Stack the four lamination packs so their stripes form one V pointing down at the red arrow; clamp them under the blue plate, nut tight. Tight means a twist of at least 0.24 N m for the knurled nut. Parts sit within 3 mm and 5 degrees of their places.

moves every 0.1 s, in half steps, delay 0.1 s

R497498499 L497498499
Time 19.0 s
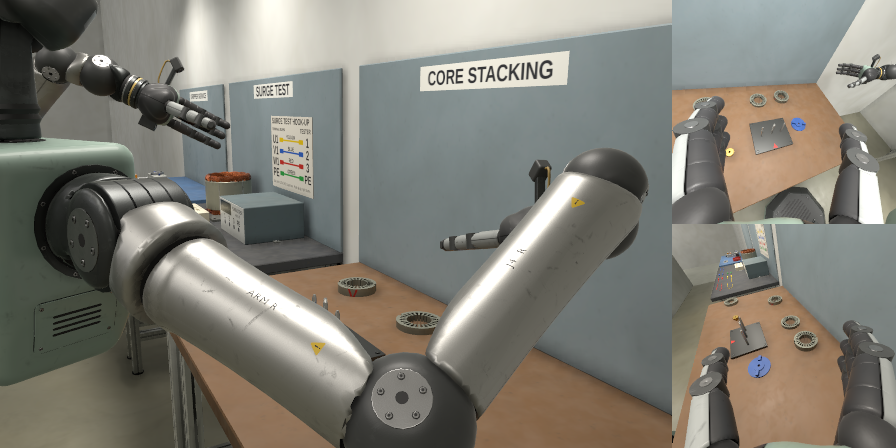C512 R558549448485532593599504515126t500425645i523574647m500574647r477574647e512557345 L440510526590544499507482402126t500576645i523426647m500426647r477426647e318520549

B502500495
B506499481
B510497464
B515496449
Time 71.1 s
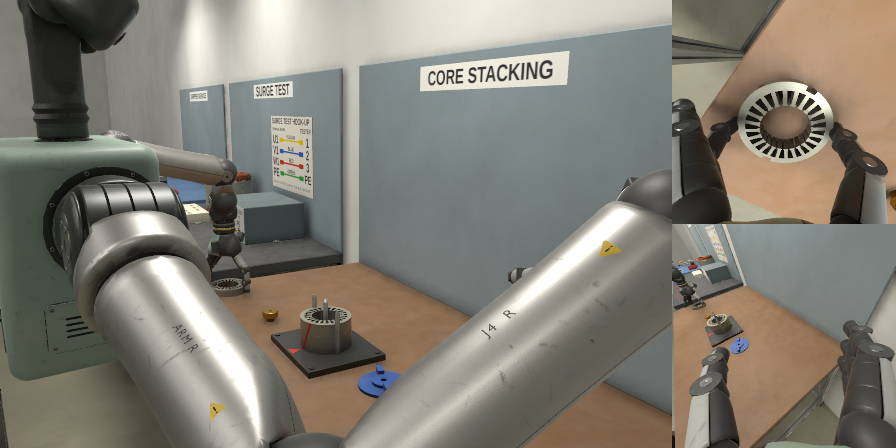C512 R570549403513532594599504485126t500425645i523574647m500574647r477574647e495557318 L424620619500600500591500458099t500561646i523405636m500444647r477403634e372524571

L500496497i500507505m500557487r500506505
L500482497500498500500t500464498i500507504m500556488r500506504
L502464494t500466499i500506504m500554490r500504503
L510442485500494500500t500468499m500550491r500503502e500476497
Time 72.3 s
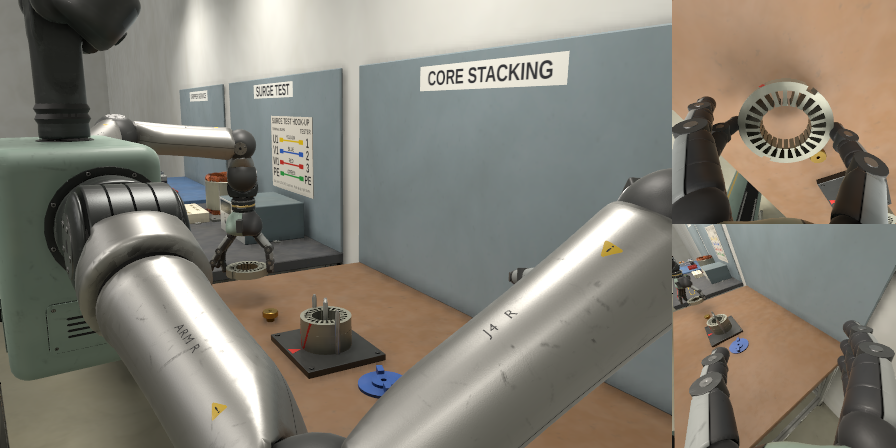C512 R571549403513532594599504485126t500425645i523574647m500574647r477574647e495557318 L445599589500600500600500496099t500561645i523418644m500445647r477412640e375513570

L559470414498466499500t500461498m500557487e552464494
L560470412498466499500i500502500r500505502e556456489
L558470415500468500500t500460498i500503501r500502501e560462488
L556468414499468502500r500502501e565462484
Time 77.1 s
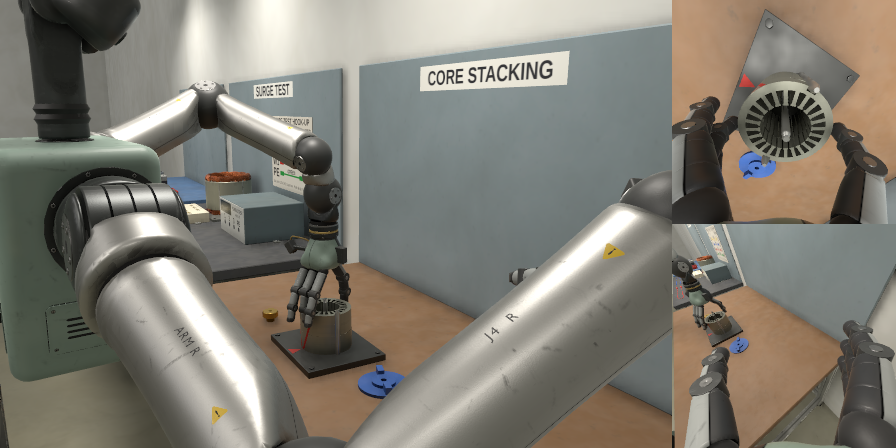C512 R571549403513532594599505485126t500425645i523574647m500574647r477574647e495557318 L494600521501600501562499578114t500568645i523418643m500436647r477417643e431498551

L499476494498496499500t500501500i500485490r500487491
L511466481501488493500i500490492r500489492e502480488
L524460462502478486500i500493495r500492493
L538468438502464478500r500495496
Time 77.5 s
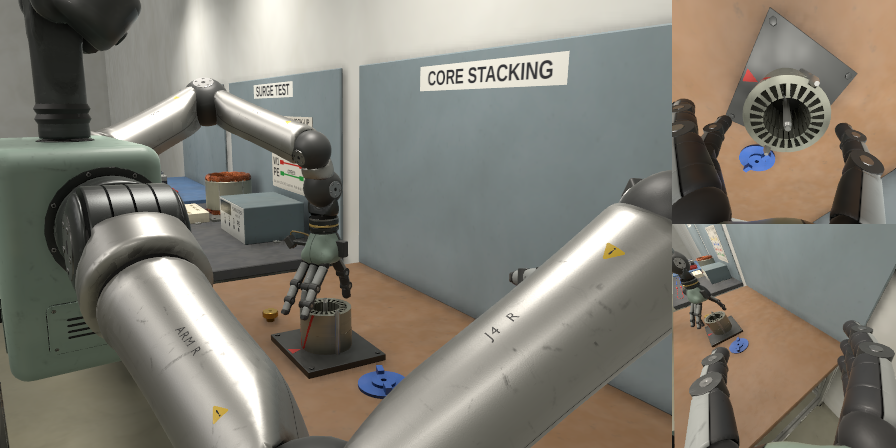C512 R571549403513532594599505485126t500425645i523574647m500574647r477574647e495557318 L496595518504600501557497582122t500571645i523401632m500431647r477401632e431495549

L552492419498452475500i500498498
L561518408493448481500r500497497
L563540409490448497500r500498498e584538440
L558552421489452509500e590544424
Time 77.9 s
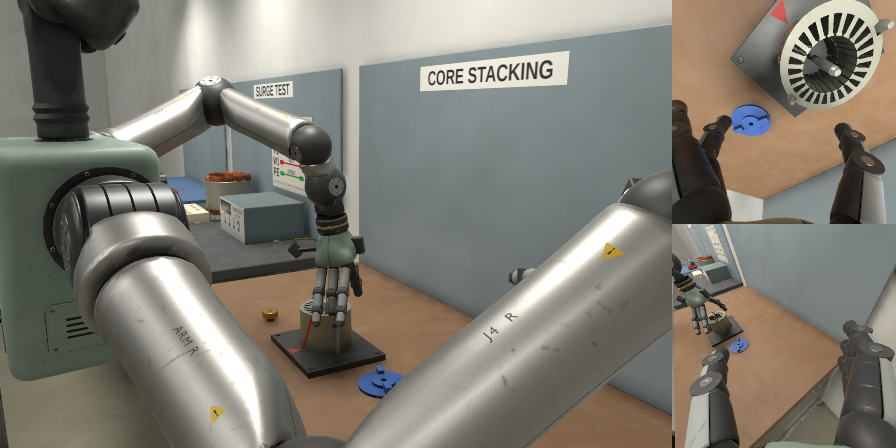C512 R571549403513532594599505485126t500425645i523574647m500574647r477574647e495557318 L508595500517599502525493597122t500570645i523398630m500431647r477399630e444500540

L549554432490460518500r500497498e584550419
L536546447493468518500
L526536462497476513500r500498498
L516524474499484510500
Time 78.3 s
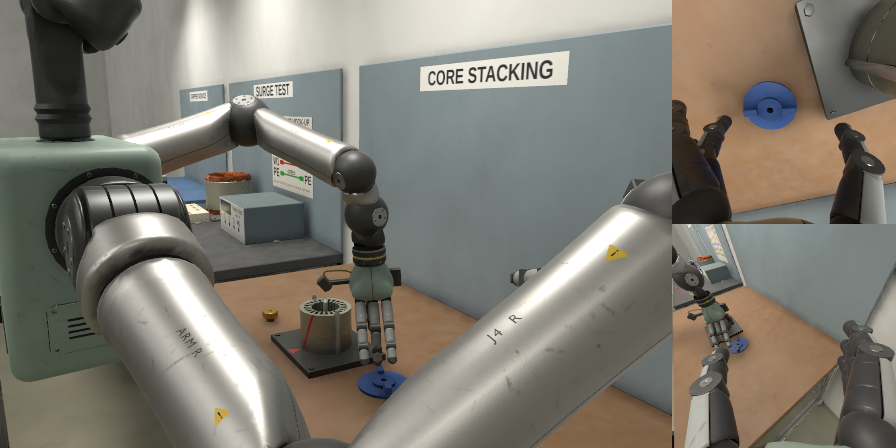C512 R571549403513532594599505485126t500425645i523574647m500574647r477574647e495557318 L519606486504600500496500600122t500570645i523398629m500431647r477398629e458509525

L508516484501490506500
L504508493
hold
hold
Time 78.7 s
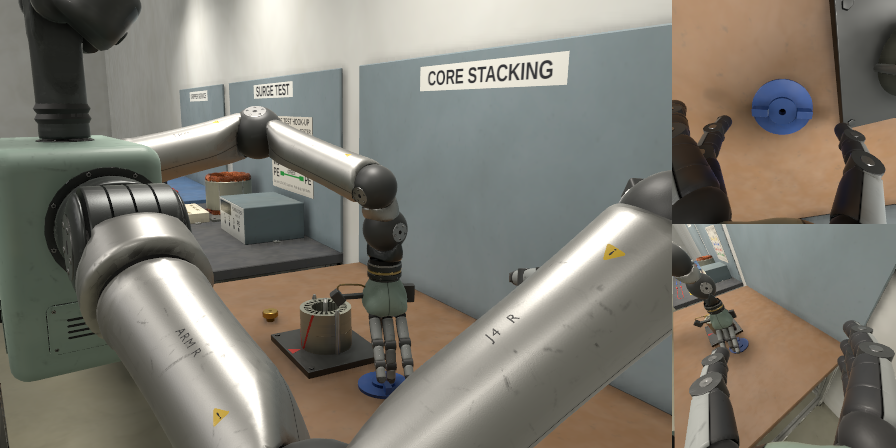C512 R571549403513532594599505485126t500425645i523574647m500574647r477574647e495557318 L521610483500600500490500599122t500570645i523398629m500431647r477397629e461511520

L497498500
hold
L498506499500498500500t500497500m500502500
L498518496500494500500t500493500m500506500
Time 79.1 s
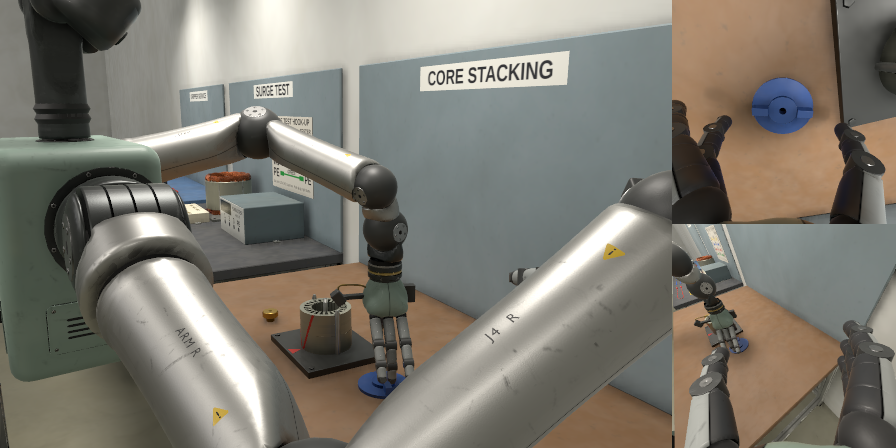C512 R571549403513532594599505485126t500425645i523574647m500574647r477574647e495557318 L521610483500600500490500599121t500570645i523398629m500431647r477397629e461512520

L497530495500494500500t500490500m500509500
L497536497t500490499m500510499
L497532500498498499500t500492499m500510499
L497522500t500494500m500510500
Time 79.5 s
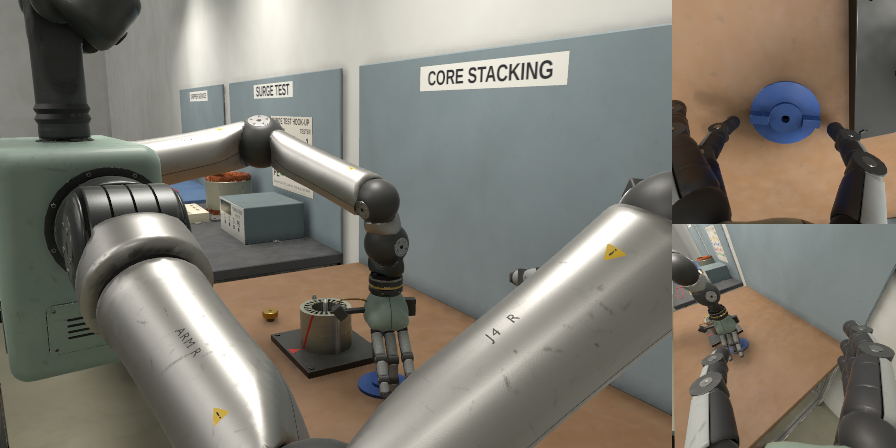C512 R571549403513532594599505485126t500425645i523574647m500574647r477574647e495557318 L521618482500600500486500599098t500559645i523398629m500444647r477397629e462517520

L497514500t500495500m500510500
Lt500494500m500505500
Lt500492500m500505500
Lt500498500m500502500r500501501
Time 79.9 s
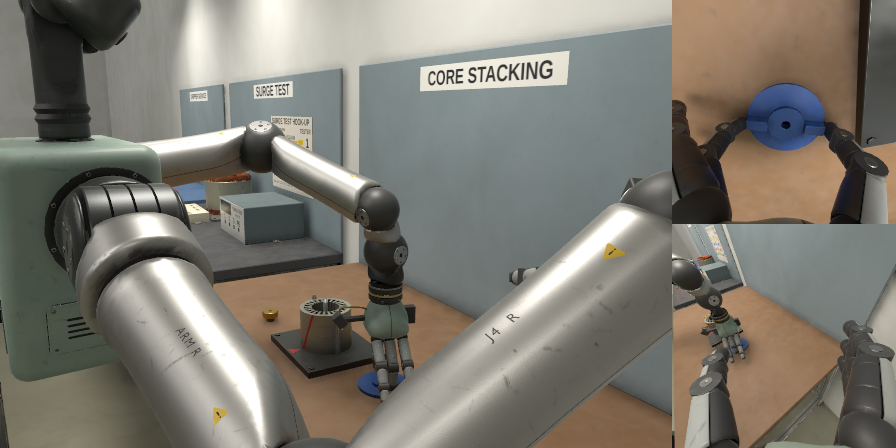C512 R571549403513532594599505485126t500425645i523574647m500574647r477574647e495557318 L521620482500600500486500599085t500554645i523398629m500451647r477397629e463518520

Lt500490501i500502502m500522498r500504503
Lt500476499i500504503m500542491r500506505
Lt500465496i500506505m500554483r500506505
L496488502t500466496i500506505m500549485r500506505
L495472503500498500500i500506505m500547486r500506505
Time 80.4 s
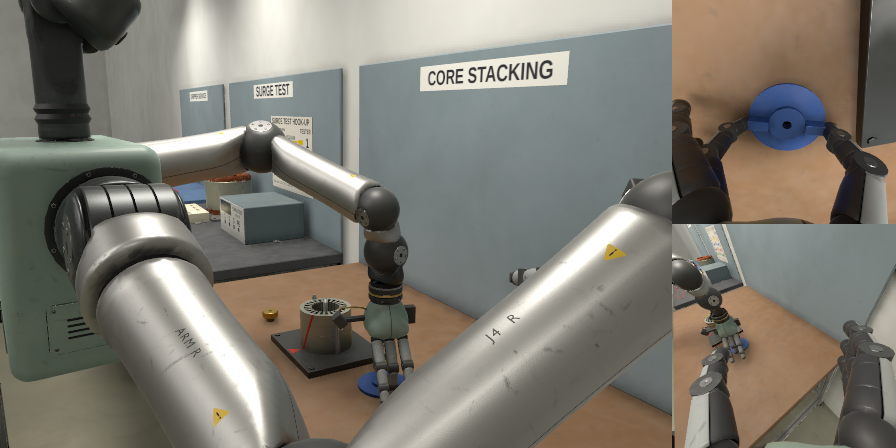C512 R571549403513532594599505485126t500425645i523574647m500574647r477574647e495557318 L521619482500600500486500599081t500554645i523402633m500455646r477403634e463518520

L495448506500492500500t500471497i500507505m500542489r500507505
L491422511500486500500t500475498i500507504m500536492r500507504e487450503
L482408521500472500500t500480499i500507504m500530495r500507504e476434514
L472406537500450500500t500482499i500507504m500527496r500507504e464428525
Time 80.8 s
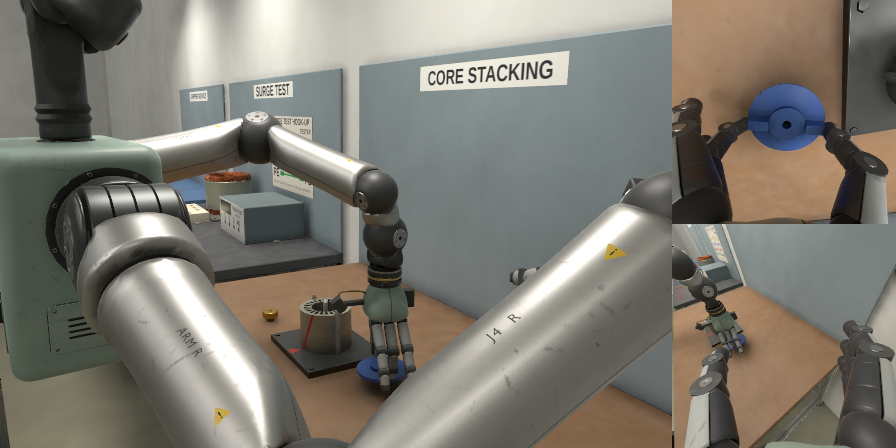C512 R571549403513532594599505485126t500425645i523574647m500574647r477574647e495557318 L520607484500600500478500598082t500554645i523411639m500455647r477411639e459508523

L464414546500438500500t500484500i500506504m500524497r500507504e458432528
L463424550500434500500t500485500i500506503m500522497r500507504e455436525
L463438550500432500500t500486500i500506503e458452528
L466456547499434502500i500506503r500504501e461464528
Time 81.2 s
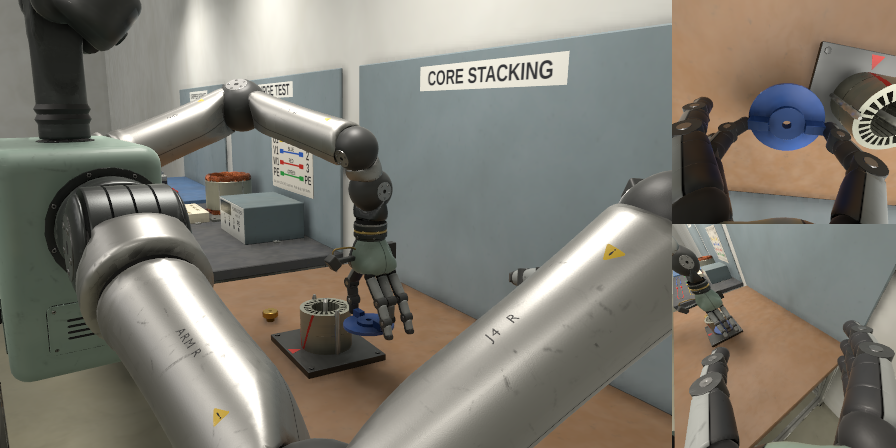C512 R571549403513532594599505485126t500425645i523574647m500574647r477574647e495557318 L514590494501600500437500578082t500554645i523418643m500454647r477419644e449495530

L466472547499434502500t500485500e464478530
L465482549500434500500t500482500i500502501m500526496r500501500e466492534
L465488549500434500500t500474498i500499500m500537492r500499500e467490530
L465490549500432500500t500462495m500552483e467490530
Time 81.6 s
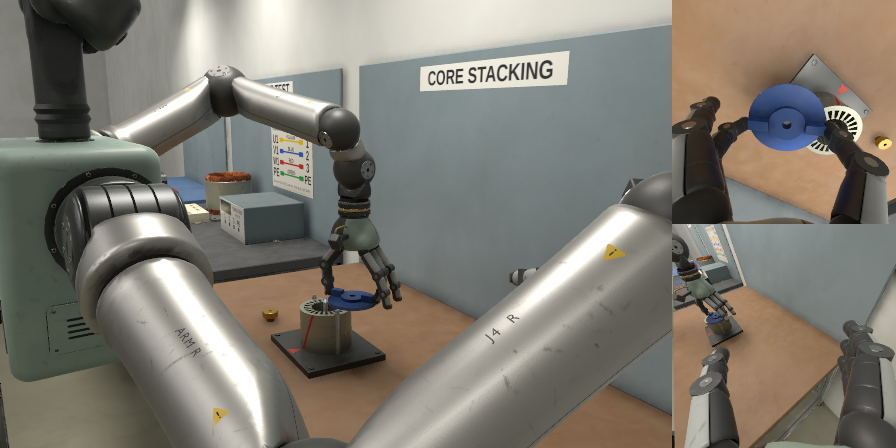C512 R571549403513532594599505485126t500425645i523574647m500574647r477574647e495557318 L507585504500600500408500538082t500554645i523422645m500454647r477422645e440491538

L466492547500434500500t500461494m500554481e469502534
L463494547500434500500i500501500m500555481r500501500e469510537
L467496546500438500500e469512534
L472500539500448500500t500461493e475506524
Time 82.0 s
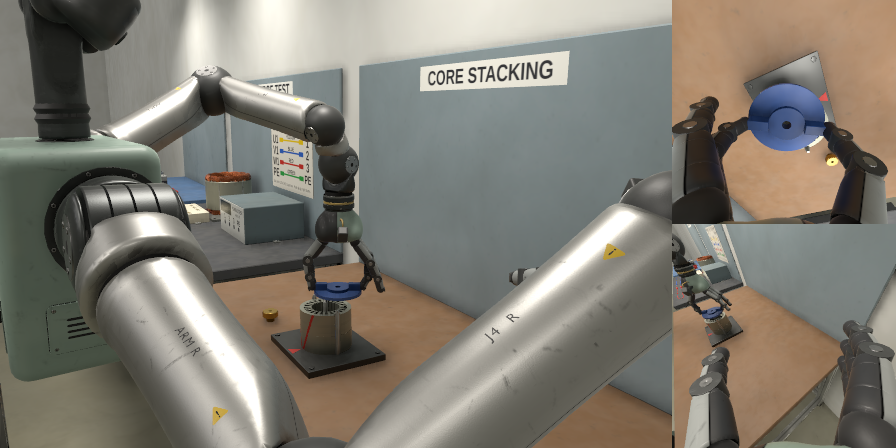C512 R571549403513532594599505485126t500425645i523574647m500574647r477574647e495557318 L500584515500600500401500489081t500553645i523422645m500455647r477422645e433492546

L476502532500458500500e480496512
L481502523500468500500e485492506
L486502514500476500500e492498506
L489500509500484500500e496502505
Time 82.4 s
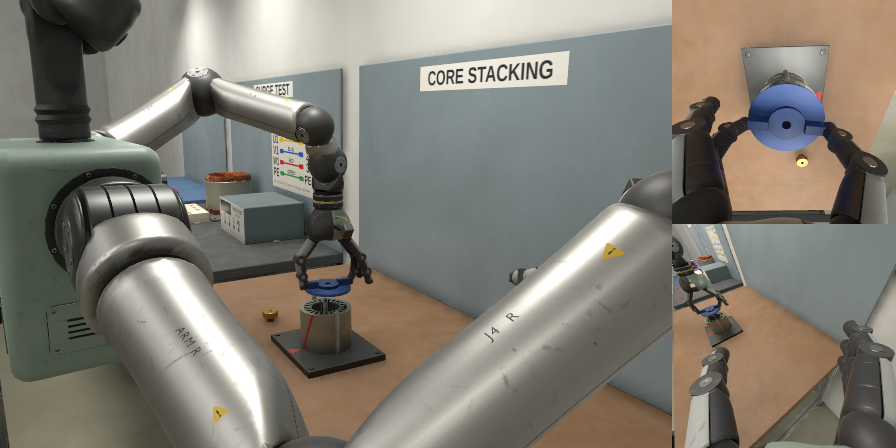C512 R571549403513532594599505485126t500425645i523574647m500574647r477574647e495557318 L496586521500600500408500460081t500553645i523422645m500455647r477422645e428492548

L494500508500492500500e499502502
hold
hold
hold
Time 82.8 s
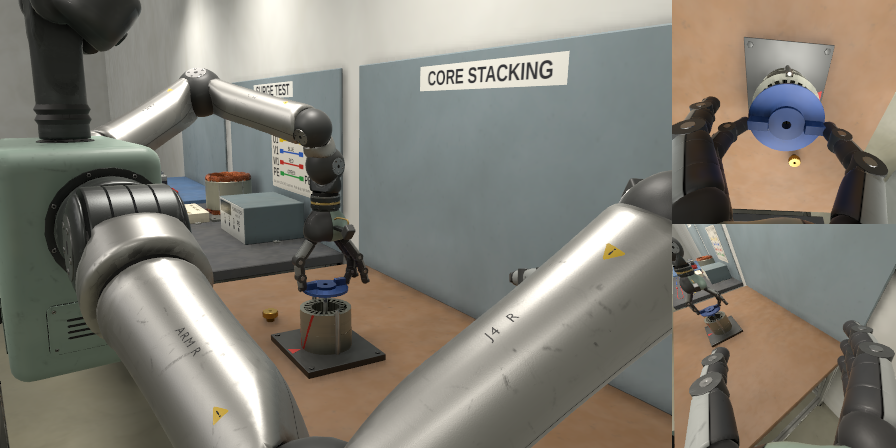C512 R571549403513532594599505485126t500425645i523574647m500574647r477574647e495557318 L495586522500600500411500455081t500553645i523422645m500454647r477422645e428492549

L494500501
L496506502498498499500
L496512502
L496512502
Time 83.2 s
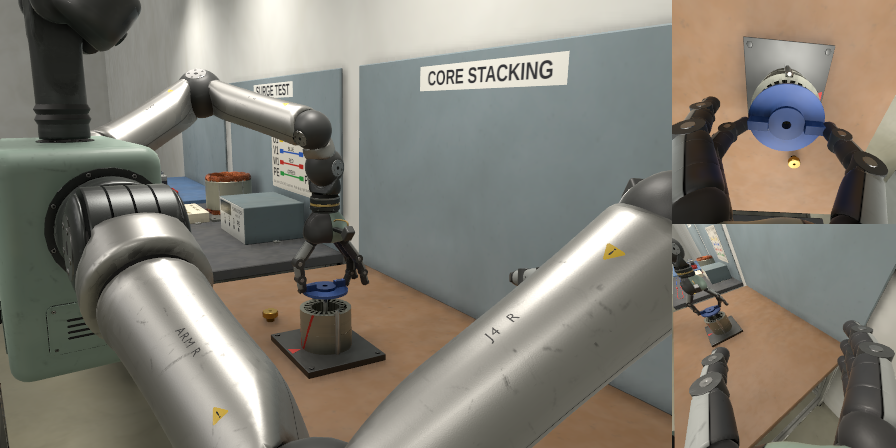C512 R571549403513532594599505485126t500425645i523574647m500574647r477574647e495557318 L495588522500600499411500454081t500553645i523422645m500454647r477422645e428493550

L496512502
L497510500
L497510500
L497512500
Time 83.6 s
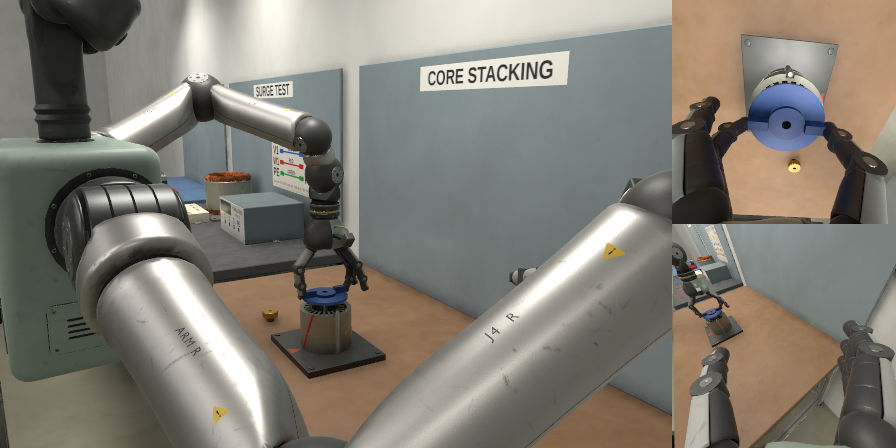C512 R571549403513532594599505485126t500425645i523574647m500574647r477574647e495557318 L495591522500600499411500454081t500553645i523422645m500454647r477422645e428495550

L497516500
L497518500
L497514500
L497508500
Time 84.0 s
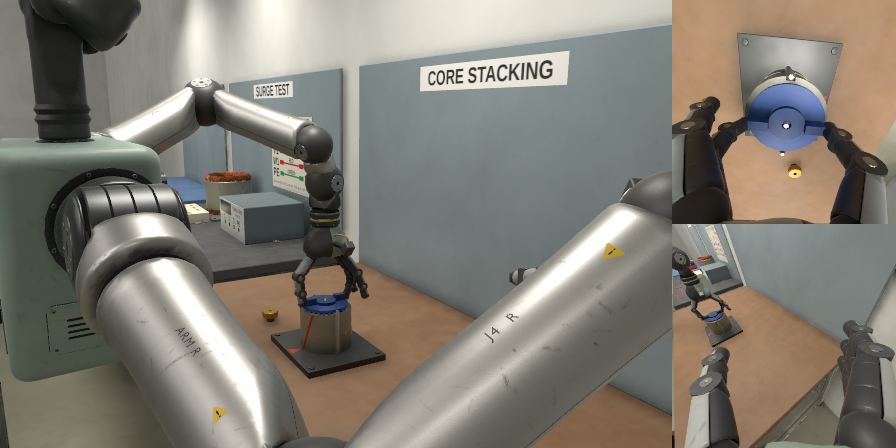C512 R571549403513532594599505485126t500425645i523574647m500574647r477574647e495557318 L495596522500600499411500454081t500553645i523422645m500455647r477422645e429497551

L497504500
hold
hold
L497506500t500466495i500501500m500551484
Lt500476499m500538493r500501500
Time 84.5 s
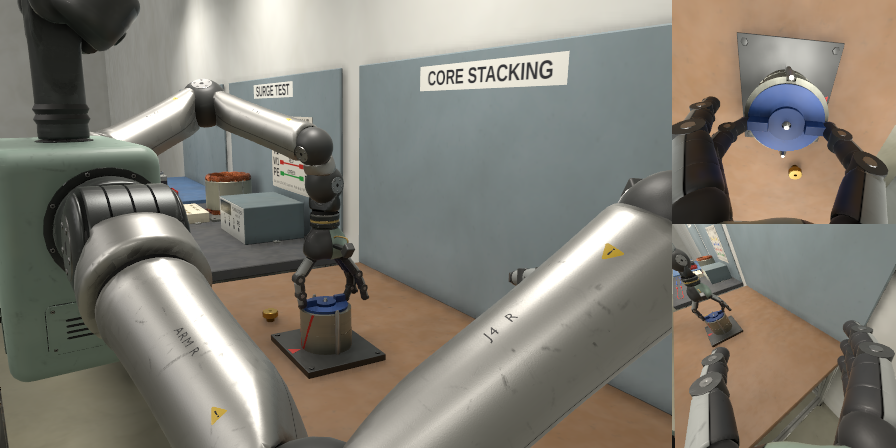C512 R571549403513532594599505485126t500425645i523574647m500574647r477574647e495557318 L495596522501600499411500454081t500553645i523423645m500454647r477422645e430498551

Lt500492503i500502501m500519501r500502501
Lt500510503i500502501m500491504r500503501
Lt500518501i500503502m500478502r500503502
Li500502501m500473498
hold
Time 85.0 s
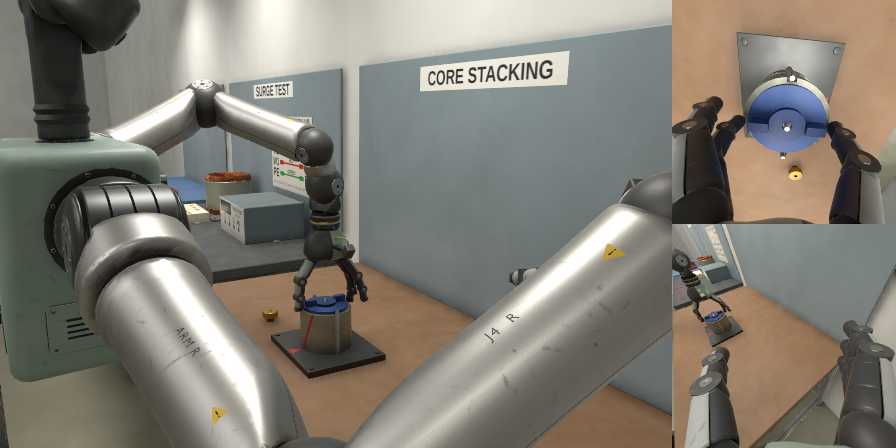C512 R571549403513532594599505485126t500425645i523574647m500574647r477574647e495557318 L495597522500600499411500454115t500568647i523425646m500436649r477425646e430498551

Lt500506498m500490497
Lt500505498
L496496502500500497500t500501499i500502500m500501500r500502500
L489486509501504496500t500497499i500505500m500506500r500505500
